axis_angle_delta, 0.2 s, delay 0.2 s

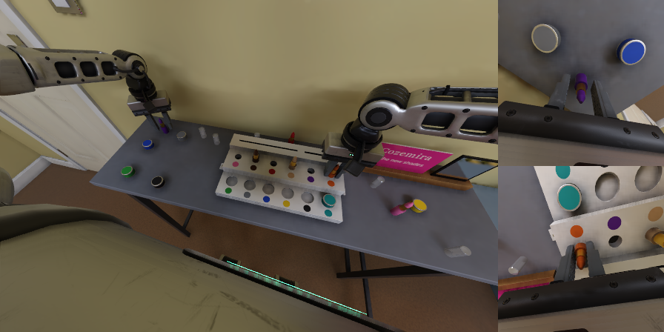R 414 -121 59, 1 0 -100, -8 100 0, 18. L 455 463 29, 0 0 -100, -56 83 0, 35. Base. Head 18 55. Camera 108 22 443, 54 18 -82, 31 -95 0

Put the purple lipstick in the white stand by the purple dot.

right position: 0.0 0.0 0.2; gripper: 3.5
left position: 0.0 -0.1 0.2; gripper: 1.4
base: 0.0 0.0 0.0
head: -0.1 -0.2
